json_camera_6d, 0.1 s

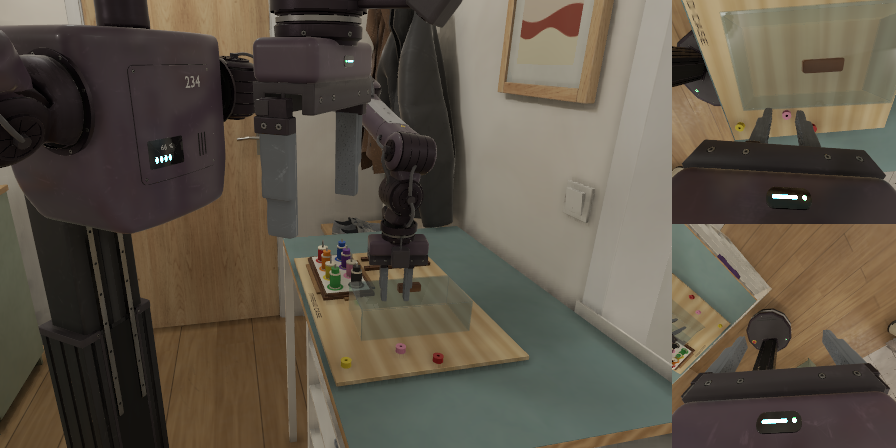R -14 -21 383, -1 94 34, -40 31 -87, 110. L 118 139 930, -1 94 34, 100 0 3, 33. Base. Camera 559, 1 -94 -34
{"right": {"position": [-0.014, -0.021, 0.383], "rotation": [0.918, 0.143, -0.370, -0.397, 0.305, -0.866], "gripper": 0.110}, "left": {"position": [0.118, 0.139, 0.930], "rotation": [-0.028, -0.342, 0.939, 1.000, -0.002, 0.029], "gripper": 0.033}, "base": [0.000, 0.000, 0.000]}

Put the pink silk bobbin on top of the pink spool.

{"right": {"position": [-0.014, -0.021, 0.382], "rotation": [0.918, 0.142, -0.370, -0.397, 0.306, -0.865], "gripper": 0.110}, "left": {"position": [0.126, 0.179, 0.908], "rotation": [-0.028, -0.339, 0.940, 1.000, -0.003, 0.029], "gripper": 0.033}, "base": [0.000, 0.000, 0.000]}
